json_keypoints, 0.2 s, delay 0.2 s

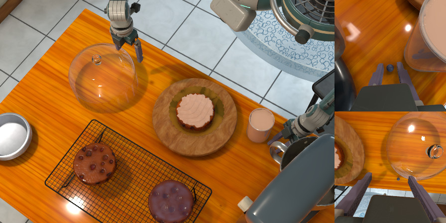R 409 -252 1092, 0 0 -100, 0 -100 0, 80. L 364 305 886, 38 -33 -86, -65 -76 0, 29. Camera 980 392 2404, -32 -28 -90, -56 82 -6
{"right": {"points": [408.9, -251.7, 1211.5, 408.9, -201.7, 1091.5, 409.0, -301.7, 1091.6]}, "left": {"points": [317.6, 344.5, 989.8, 347.8, 286.7, 886.2, 379.4, 323.9, 886.1]}}

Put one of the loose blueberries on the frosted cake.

{"left": {"points": [317.5, 344.6, 989.3, 350.4, 289.9, 885.6, 376.9, 321.1, 885.6]}}
